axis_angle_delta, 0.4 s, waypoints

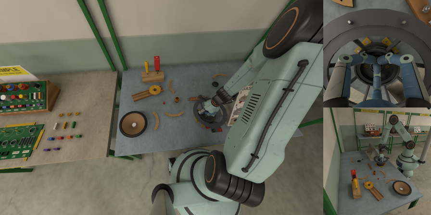R 345 -134 60, 9 9 -99, 27 -96 -6, 5, tips 0 -12 131, 8 4 131, -9 5 131. Base. Camera 34 203 751, 48 -5 -87, -10 -99 0

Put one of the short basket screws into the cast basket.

position: 0.0 0.0 -0.1; rotation: 0.26 0.96 0.06 0.1; gripper: 1.7; thumb: 0.0 -0.5 0.2; index: 0.7 0.4 0.2; middle: -0.6 0.4 0.2
base: 0.0 0.0 0.0
